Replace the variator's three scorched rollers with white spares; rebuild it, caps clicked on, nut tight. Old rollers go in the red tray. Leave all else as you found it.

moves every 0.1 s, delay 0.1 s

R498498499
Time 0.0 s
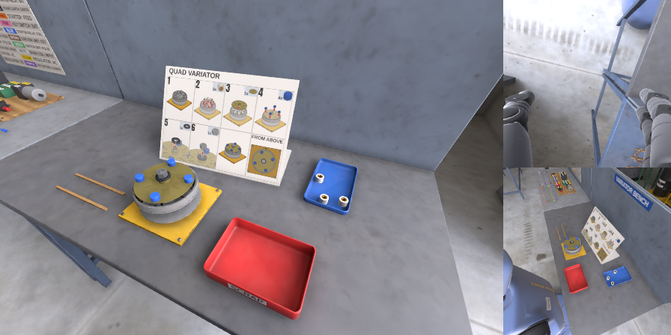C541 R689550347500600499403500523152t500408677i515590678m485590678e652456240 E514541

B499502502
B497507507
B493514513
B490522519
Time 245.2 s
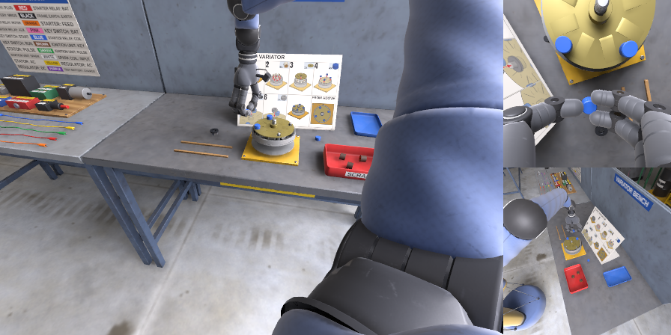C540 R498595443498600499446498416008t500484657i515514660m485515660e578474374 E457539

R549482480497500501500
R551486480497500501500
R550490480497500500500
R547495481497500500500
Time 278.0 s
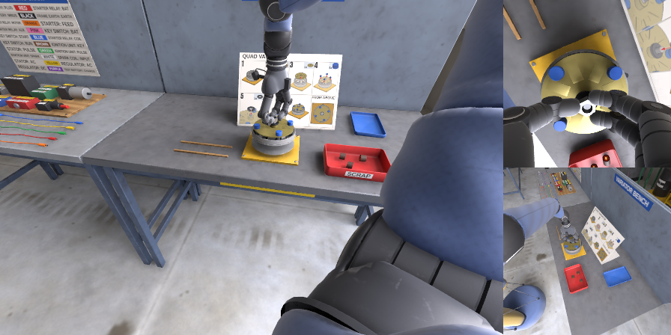C539 R520596426503600506559493581011t500480659i515511660m485515660e597464356 E457539

Rt500506497i500494496
Rt500507497i500493496m500492496
Rt500508497
R501499498499502501500i500492495m500491495
R501499498495506503500t500509496
R501499498494513503500
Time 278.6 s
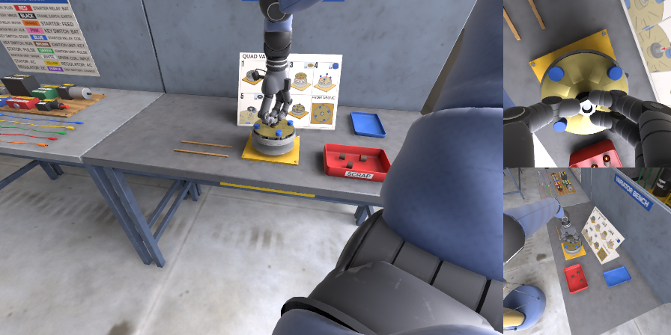C539 R520596426503600506560494580010t500480659i515511660m485515659e597465356 E457539

R501499498497521502500i500491495
R501499498499529501500
R501499498500537501500
R501499498500543501500
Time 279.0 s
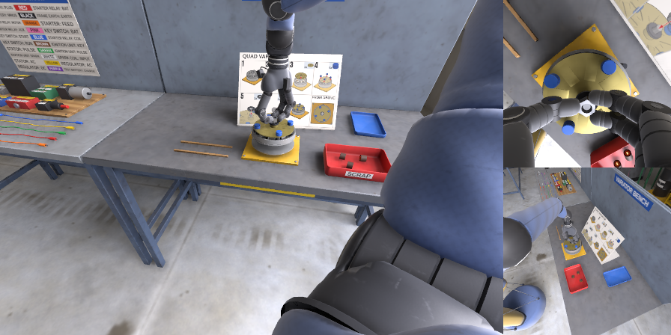C539 R520596426500600500581500559011t500480659i515511660m485515659e600468358 E457539

R501499498500547501500e512519511
R501499498499548500500
R500499498499549501500
R500499498500550501500
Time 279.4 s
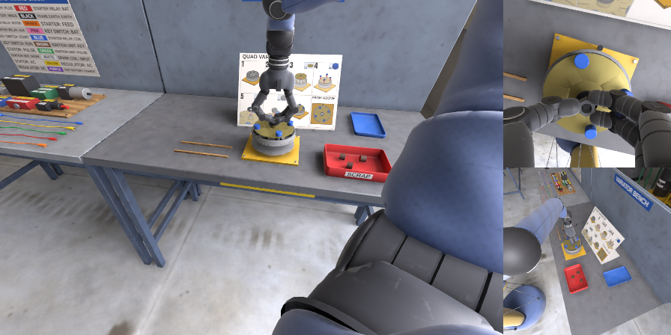C539 R520596426500600500599499485011t500479659i515511660m485515659e605476362 E457539

R500499498500549501500
R500499498500549500500
R500499498500549500500
R500499498500549501500
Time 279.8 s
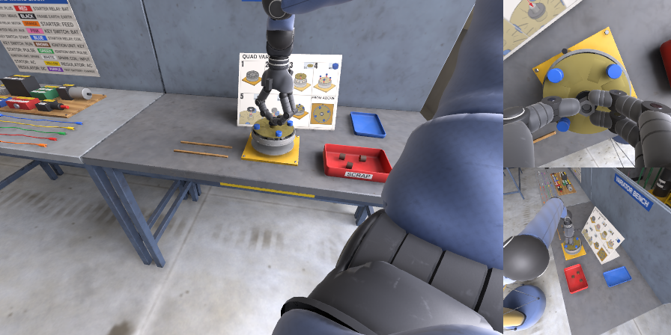C539 R520596426500600500570500428011t500479659i515511660m485515659e607480364 E457539

R500499498500548501500
R500499498500548501500
R500499499500548500500
R500499499500548500500e506516507
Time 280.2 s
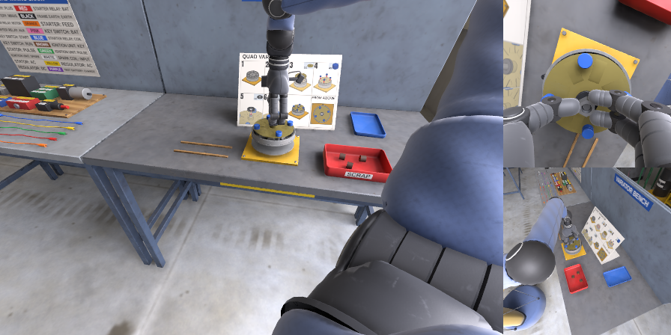C539 R520596425500600500502500400011t500479659i515511660m485515659e610485366 E457539

R500499499501548500500
R500499499501547500500
R500499498500545500500
R500499499500543501500e500497498
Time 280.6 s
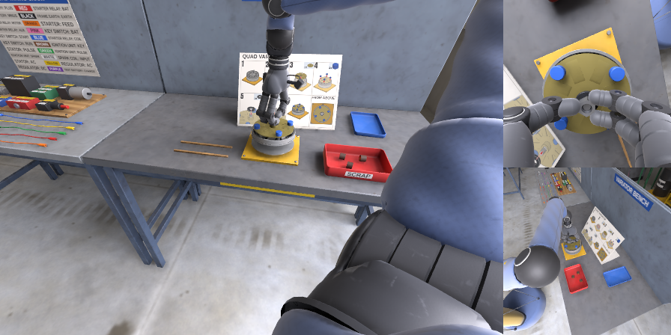C539 R520596426500600500435500424011t500480659i515511660m485515659e611489368 E457539

R501499499500544500500
R501499499500547500500
R500499499500546500500
R500499499500545500500
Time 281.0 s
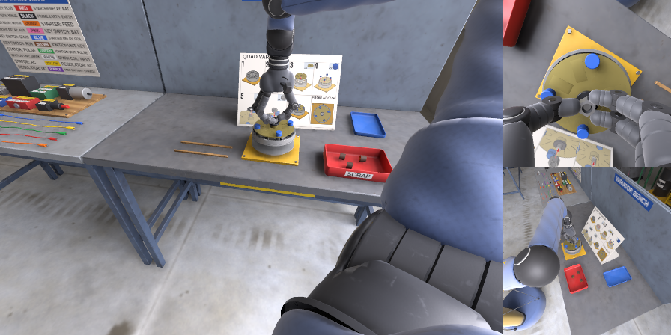C539 R520596426500600499402500482011t500480659i515511660m485515660e612490368 E457539

R500499499500542500500e497495498
R501499499500542500500e496490496
R501499499500543499500
R501499499500544500500
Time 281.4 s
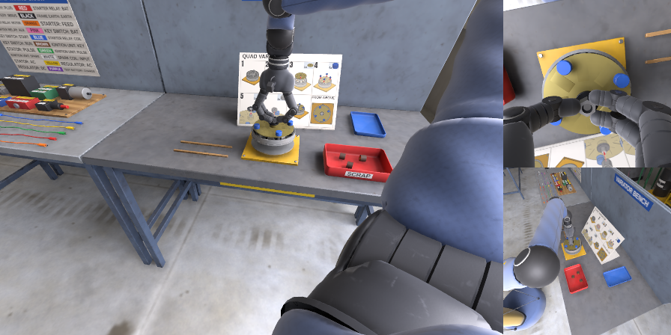C539 R520596426500600500412500547011t500480659i515511660m485515659e611488368 E457539

R501499499500546500500
R501499499500545500500e500505503
R501499499500536500500e494490497
R501499498500525500500e492483493
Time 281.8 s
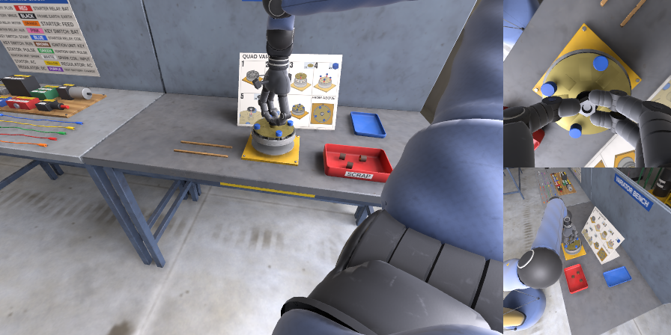C539 R520596426500600500461500592011t500480659i515511660m485515659e612491369 E457539

R501498498500511500500
hold
R501499498500500500500
hold
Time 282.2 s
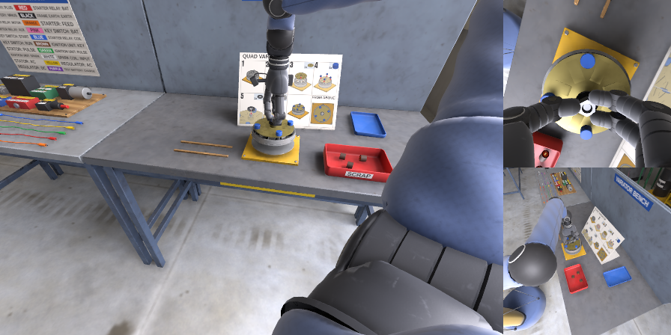C539 R520596426499600500483499599011t500480659i515511660m485515659e611486366 E457539

hold
R502499497t500506497i500495497m500494497e497497500
R502499496499498499500t500501500i500499500m500499500e495491497
R502499496499496499500t500499500i500501500m500501500e494489496
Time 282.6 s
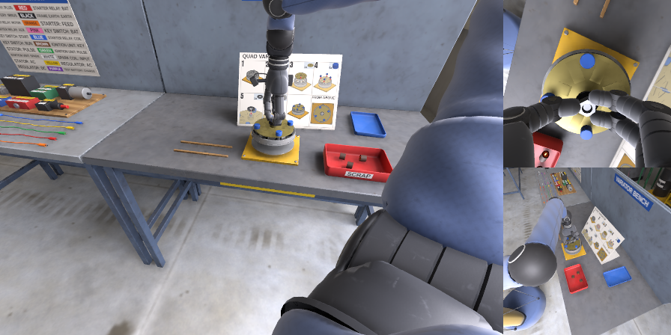C540 R520596425499600501484499599011t500480659i515512660m485515659e610485366 E457539

R502499496500492500500t500497500i500502500m500502500e495490496
R502499497500482500500t500496500i500503500m500503500e496492496
R502499498500470500500t500494500i500508500m500506500
R502499499500461500500t500497500i500510499m500507500
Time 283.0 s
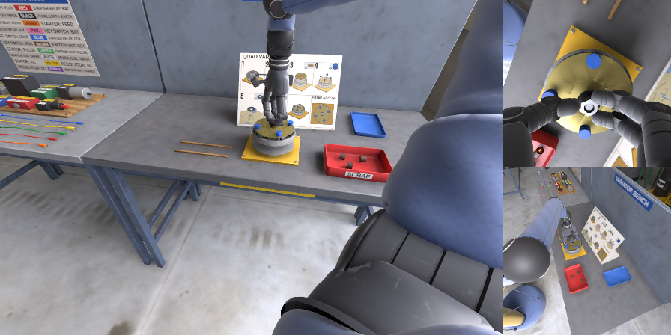C539 R520596425500600500470500595017t500478659i515516661m485518660e608480363 E457539

R501499499501455500500i500510499m500507500
R500498499501454500500i500505499m500502500
R501498499500456499500i500501500
R501498500500456499500i500498500m500498500e495496501
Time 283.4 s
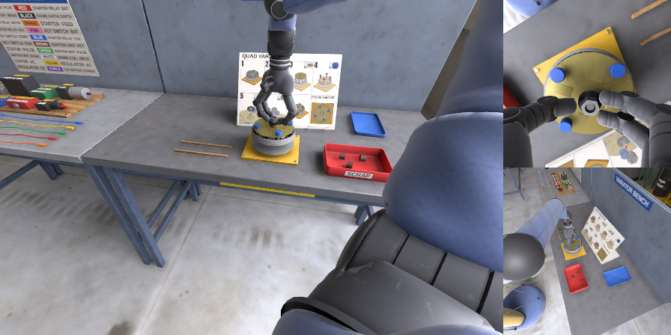C539 R521596425500600500414500551029t500474659i515526660m485525660e604474361 E457539

R500498500500455500500
R500498500501453500500
R500498499501453500500
R499498499500453500500
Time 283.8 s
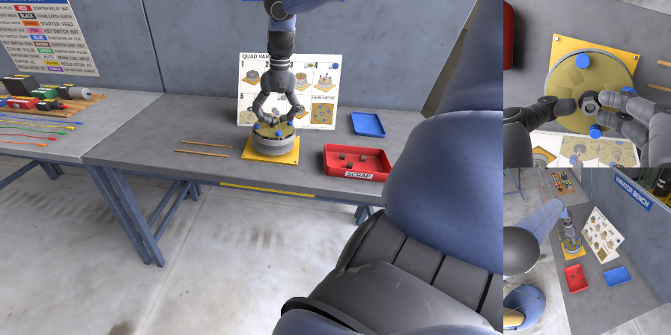C540 R521596426500600500401500484027t500474659i515524660m485524660e602471359 E457539

R499499500500452500500
R499498500501451500500e487487495
R499498499501451500500
R499497499501451500500
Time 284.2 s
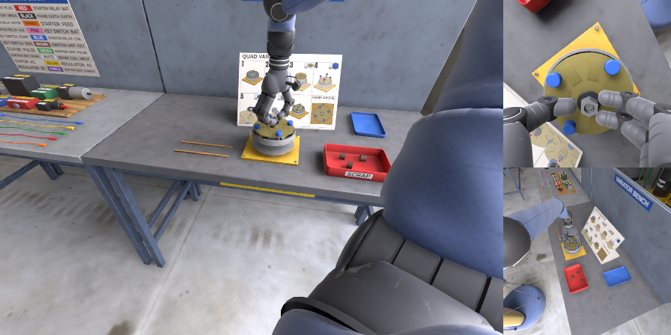C540 R521596426500600500431500428027t500474659i515524660m485523660e598466357 E457539

R499498499501451500500
R499499499500451500500
R499499499500451500500e483487495
R498498498501451500500
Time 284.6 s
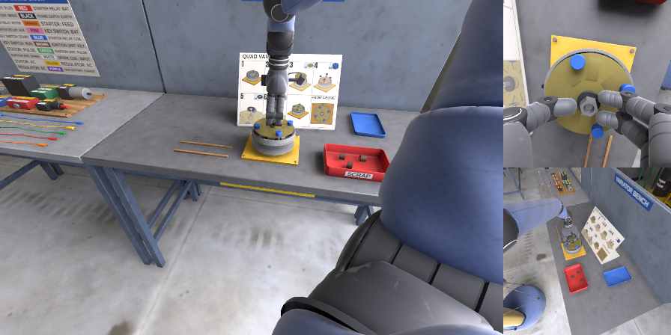C539 R520596426500600500499500400027t500474659i515524660m485523660e592460354 E457539

R499497497501452500500
R500498497500451500500
R500499498500451500500
R499498498501451500500
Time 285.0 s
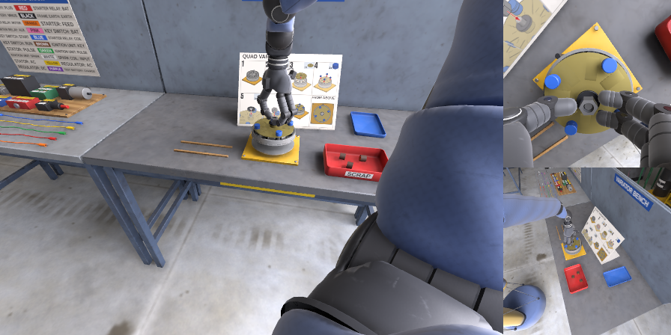C539 R520596426500600500568500427027t500474659i515524660m485523660e585453350 E457539

R499498498501452500500
R499498497500452500500e481489495
R500498497500454500500e485492497
R500498498501453500500e495498500
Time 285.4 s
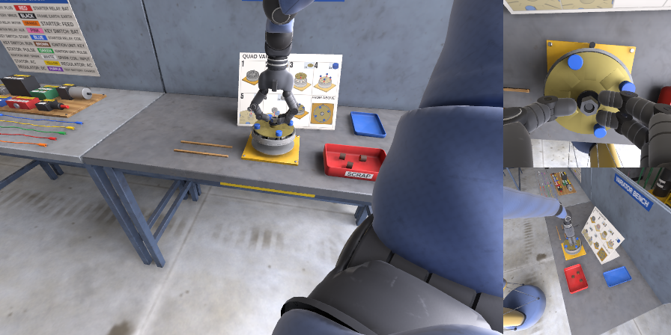C539 R520596426500600500600500492027t500474659i515524660m485523660e576448347 E457539

R501498498500455500500e503503503
R501498498500462500500e512509507
R500498498500472500500e518513510
R500499498500485500500
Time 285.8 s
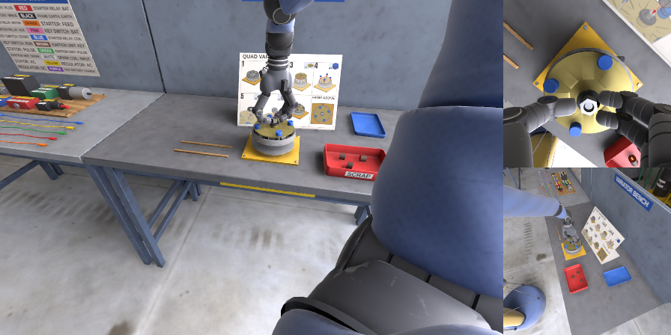C539 R520596425500600500583500556027t500474659i515524660m485523660e577448346 E457539

hold
hold
hold
R500498499t500504499i500496500m500496500e506507506
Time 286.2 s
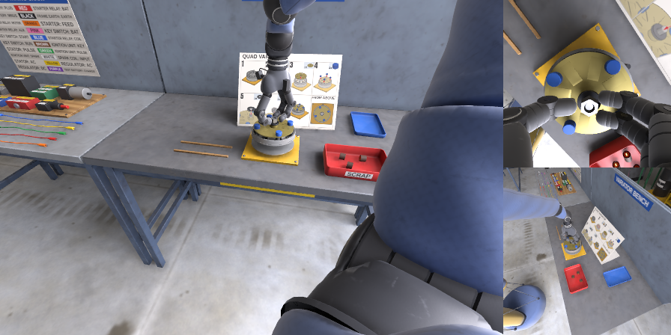C539 R520596425500600500575500566027t500474659i515524660m485523660e580449347 E457539

R499497500t500505499m500495500e510510508
Ri500496500m500495500e511510508
Rt500503500i500496500m500495500e510510508
R500498498500502500500t500503500i500496500m500501500e510510508
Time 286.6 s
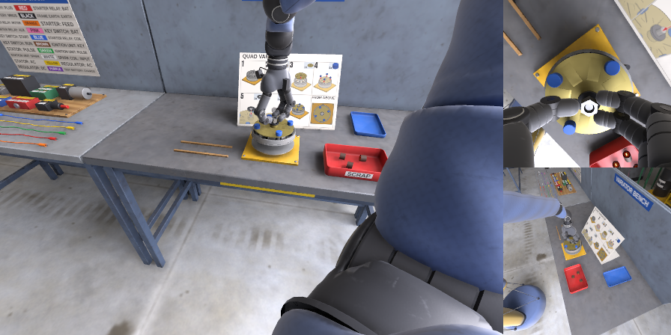C539 R519596426500600500575500566019t500479658i515520660m485520660e583452349 E457539

R499498498500505500500i500496500m500501500e512512509
R499498499500509500500t500503500i500496500e516517512
R500499499500514500500t500504500i500495500e522524516
R500499499500523500500t500499500i500495500e523526517
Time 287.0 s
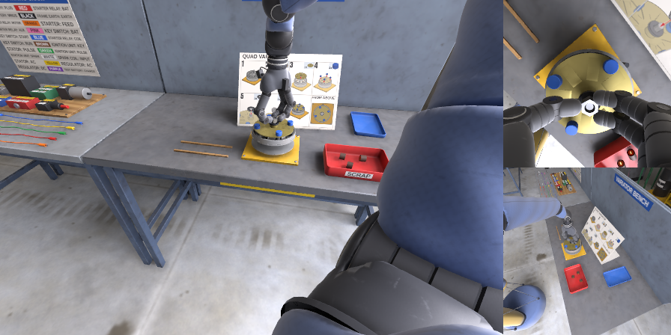C539 R519596426500600500580500560015t500481659i515517660m485520660e589457352 E457539

R500499499500531500500i500495500
R500499499500539500500i500494500
R499499499500545499500i500494500
R499499499500548500500i500494499
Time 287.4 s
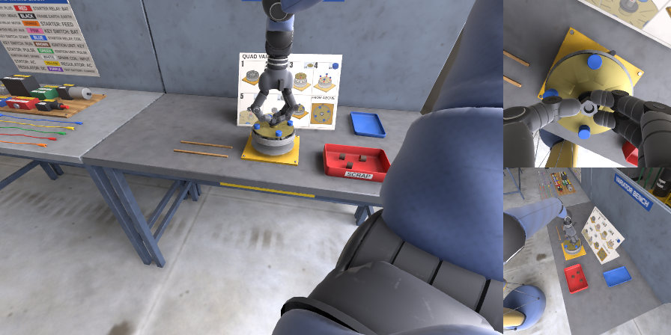C539 R519596426499600500600501510014t500480659i515513661m485520660e598466357 E457539

R500500498500548500500t500502499i500497498m500498499
R500499498499548500500t500506497i500495496m500495498
R499499498499548500500t500510495i500492495m500492497
R499499498500547500500t500511495i500491495m500492497
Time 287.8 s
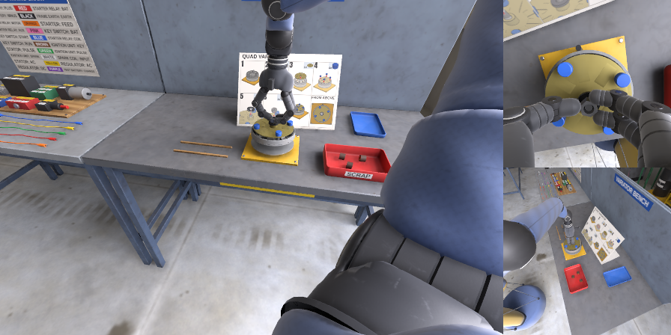C540 R519596426500600500585500448013t500480658i515512661m485519660e601471360 E457539

R499499498500547500500m500492496e505510506
R499498498500545500500
R499498498500544500500
R499498498500546500500
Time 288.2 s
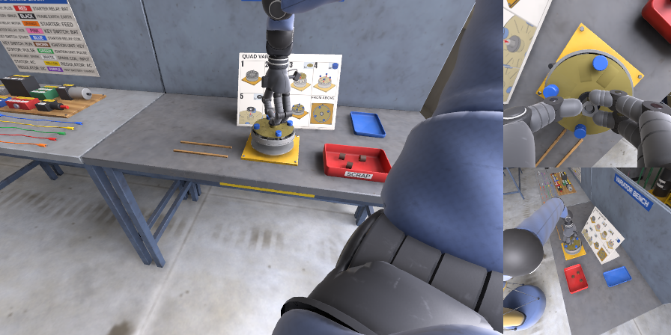C539 R520596427500600500531500405011t500482658i515512660m485519660e604475362 E457539

R499498498500547500500
R499498498500547500500
R499498499500547500500
R498498499500548499500
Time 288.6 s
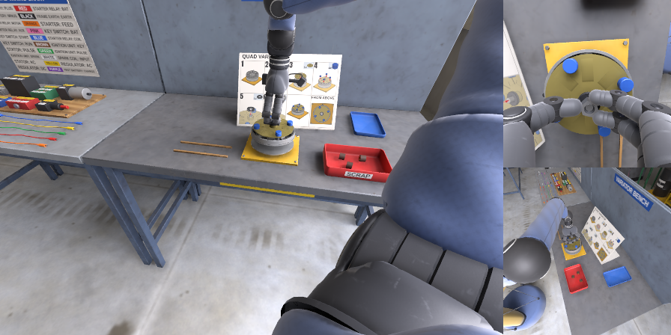C539 R520596426499600500462499408011t500482658i515512660m485519660e608481364 E457539

R498498499500548500500
R498498499500548500500
R499498499500548500500
R499498499500548500500
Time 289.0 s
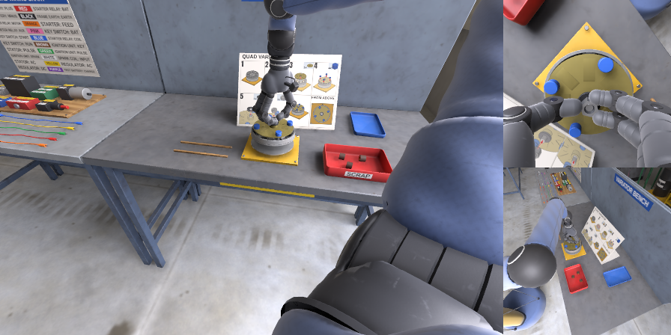C539 R521596426499600500410500456011t500482658i515512660m485519660e610486366 E457539

R498498500499548500500
R499498500499548500500
R499498500500547500500
R499498500500545500500e497496499
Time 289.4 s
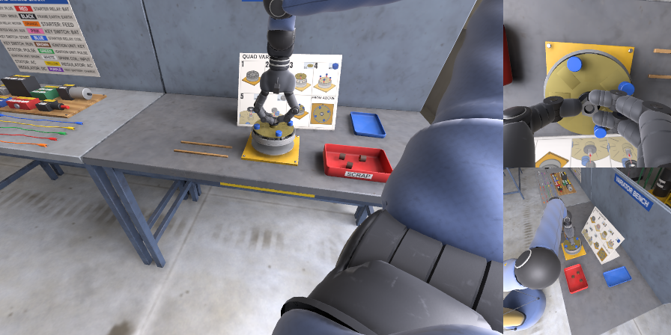C539 R521596425500600500404500528011t500482658i515512660m485518660e612490368 E457539

R499498500499545500500e495491497
R499498500499546500500
R499498500500545501500e501505503
R500499500500538501500e497493498
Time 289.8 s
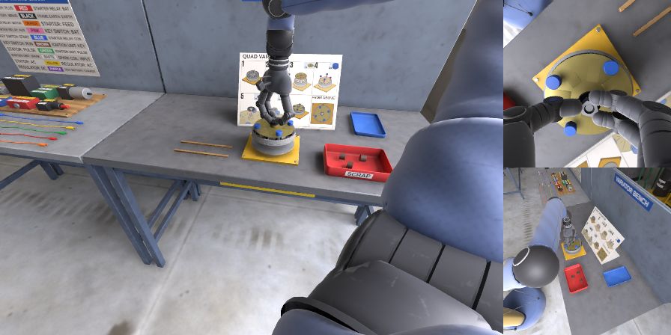C539 R520596425500600500444500583011t500482658i515511660m485518660e611489368 E457539

R500498500500527500500e492483494
R501498499500514500500e494489495
R501498499500505501500
hold
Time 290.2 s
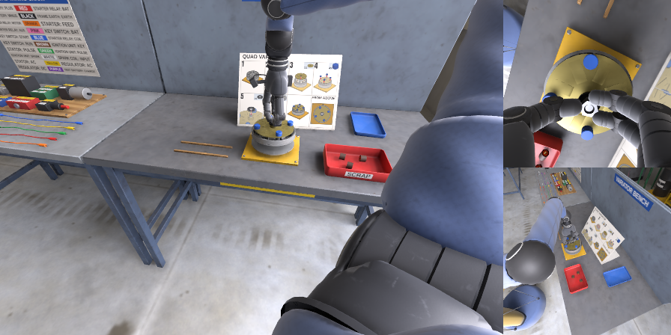C539 R520596425500600500482500598011t500482658i515511660m485519660e609484366 E457539

R501498499500500500500
hold
Rt500507497i500494497m500494497
R502498499500499500500t500502499i500498499m500498499e498497499
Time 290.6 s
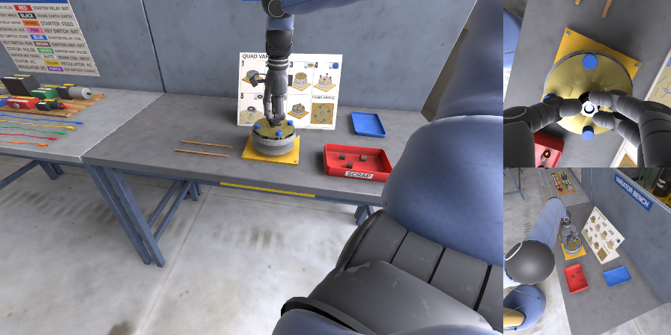C539 R520596425500600500484500599011t500482658i515511660m485518660e609484366 E457539

R502498500500498500500t500499500i500501500m500501500e497493497
R502499500500496500500t500498500i500502500m500503500e498496499
R502499499500492500500t500497500i500503500m500504500e500499500
R502499499500481500500t500496500i500505499m500505500
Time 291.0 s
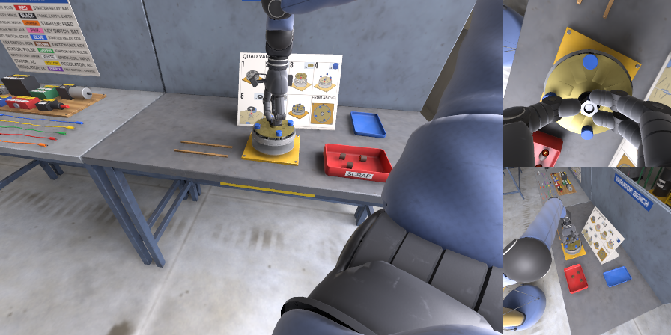C539 R520596425500600500480500598014t500480659i515513661m485519660e608481365 E457539

R502499499500470500500t500495500i500511499
R501498499500460500500t500497500i500512499m500501500
R501497499500455500500
R500498500500453500500i500502500e492488495
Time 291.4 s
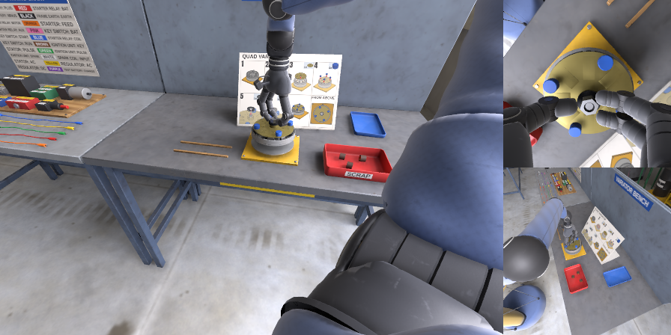C539 R520596425500600500442500581025t500475659i515523660m485524660e607479363 E457539

R500498500501452500500
R500498500501452500500i500497500
R500498500500453500500
R500499500500453500500
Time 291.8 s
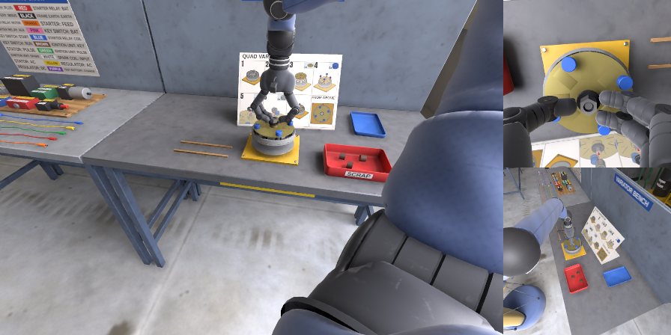C539 R521596426500600500402500522027t500475659i515525660m485523660e603473360 E457539

R499499500501452500500
R499498499501453500500i500500501e487486495
R499497499500452500500
R499498499500451500500
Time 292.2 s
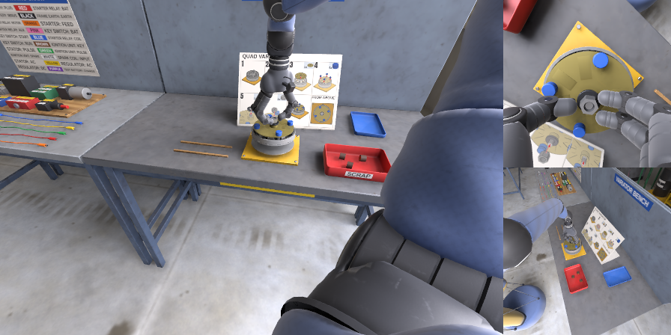C540 R520596426500600500412500452026t500475659i515524660m485523660e599467357 E457539

R499499499501451500500
R500498499501450500500
R499498499501450500500
R498498498501451500500e483487495
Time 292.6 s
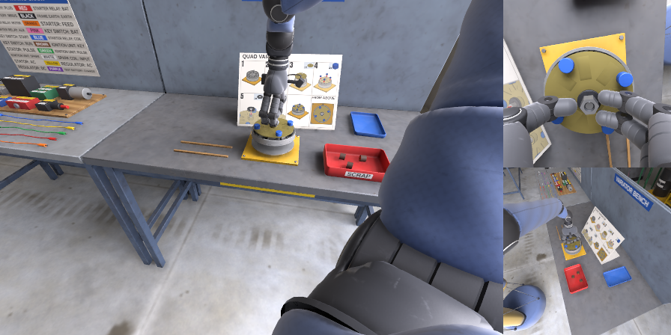C539 R520596427500600500470500405026t500475659i515524660m485523660e593461354 E457539

R498498498501450500500
R499498498500450500500
R499498498500450500500
R499499497501451500500
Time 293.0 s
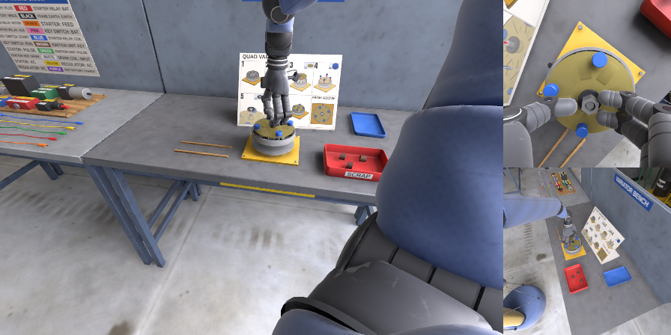C539 R519596427500600500552500415026t500475659i515524660m485523660e583453350 E457539

R500498497501451500500e482489494
R500498497500452500500
R499498497500452500500
R500498498501453500500e493497499
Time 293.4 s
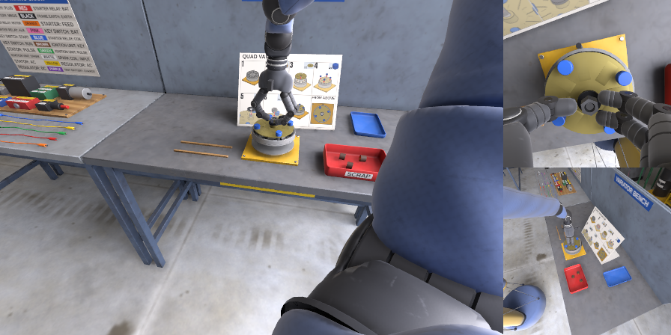C539 R519596426500600500594500465026t500475659i515524660m485523660e577448347 E457539

R501498498501453500500e501501501
R501498498500453500500e502503503
R501498498500453500500e501503503
R500498498500454500500e503503504
